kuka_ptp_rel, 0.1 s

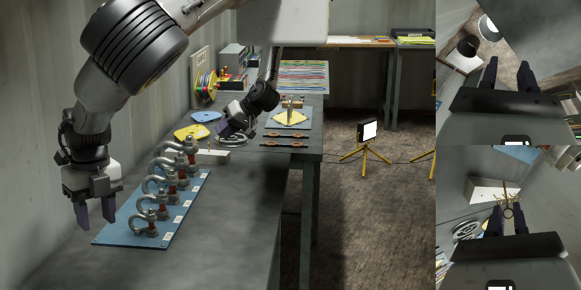R joints 10 75 -93 121 -48 -63 -9, 213 -386 120, 74 -8 -66, 55 64 54, 20. L joints 49 73 -93 120 55 -61 11, 316 367 170, -1 0 -100, -72 -70 1, 38. Torso joints 761. Base. Camera -77 1221 597, 18 -94 -31, -98 -18 -2

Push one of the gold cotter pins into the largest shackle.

R: PTP_REL {A1 -0.50, A2 -0.63, A3 0.49, A4 1.29, A5 1.44, A6 -0.68, A7 9.91}
R: GRIP(0.5)
L: PTP_REL {A1 0.03, A2 0.05, A3 0.02, A4 0.07, A5 0.03, A6 -0.05, A7 -0.01}
